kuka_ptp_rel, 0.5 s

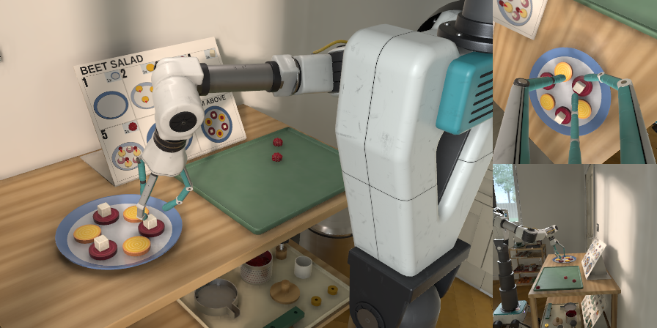R joints 64 21 -78 94 -137 86 70, 570 35 60, 41 0 -91, -91 0 -41, 44, tips 0 -28 199, 25 14 199, -24 14 199. Torso joints 472. Base. Camera -251 497 686, 65 -58 -49, -65 -76 2

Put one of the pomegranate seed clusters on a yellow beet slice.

PTP_REL {A1 0.17, A2 14.31, A3 2.37, A4 6.09, A5 3.85, A6 -2.68, A7 -2.81}
GRIP(45.6)
SET_torso({t1 1.1})
